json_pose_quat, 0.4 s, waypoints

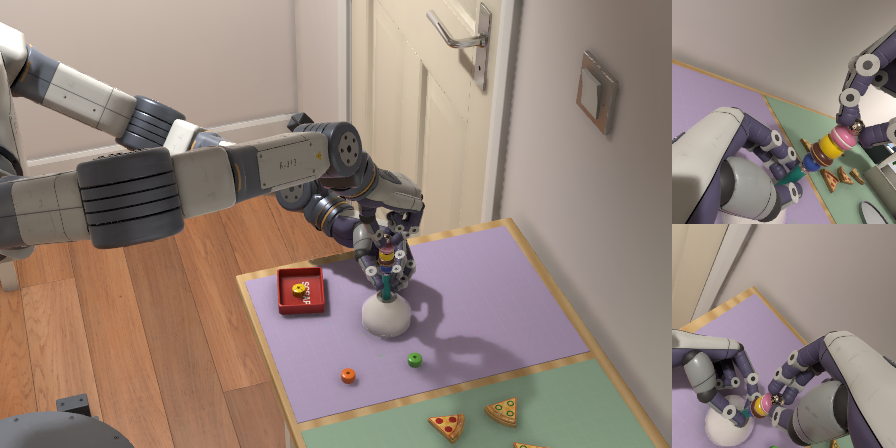R 597 -266 966, 0 0 -100, 97 22 0, 6, tips 13 37 124, 24 58 125, 6 57 125, -10 40 63, -21 39 56. L 602 -263 876, -20 -96 -21, -98 20 0, 6, tips 15 -35 125, 25 -55 126, 6 -57 125, -10 -43 56, -22 -42 51. Camera 179 -1392 1973, 23 74 -63, 95 -30 -1
{"right": {"position": [0.597, -0.266, 0.966], "rotation": [0.001, -0.623, -0.782, 0.001], "gripper": 0.006, "thumb": [0.013, 0.037, 0.124], "index": [0.024, 0.058, 0.125], "middle": [0.006, 0.057, 0.125], "ring": [-0.010, 0.040, 0.063], "little": [-0.021, 0.039, 0.056]}, "left": {"position": [0.602, -0.263, 0.876], "rotation": [0.487, 0.490, -0.603, 0.399], "gripper": 0.006, "thumb": [0.015, -0.035, 0.125], "index": [0.025, -0.055, 0.126], "middle": [0.006, -0.057, 0.125], "ring": [-0.010, -0.043, 0.056], "little": [-0.022, -0.042, 0.051]}}

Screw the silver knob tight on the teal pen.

{"right": {"position": [0.598, -0.266, 0.965], "rotation": [0.002, -0.819, -0.574, 0.001], "gripper": 0.000, "thumb": [0.017, 0.047, 0.121], "index": [0.023, 0.054, 0.123], "middle": [0.005, 0.052, 0.123], "ring": [-0.010, 0.040, 0.059], "little": [-0.021, 0.040, 0.054]}, "left": {"rotation": [0.487, 0.490, -0.603, 0.400], "gripper": 0.000, "thumb": [0.018, -0.053, 0.119], "index": [0.022, -0.044, 0.121], "middle": [0.005, -0.052, 0.123], "ring": [-0.011, -0.043, 0.056]}}
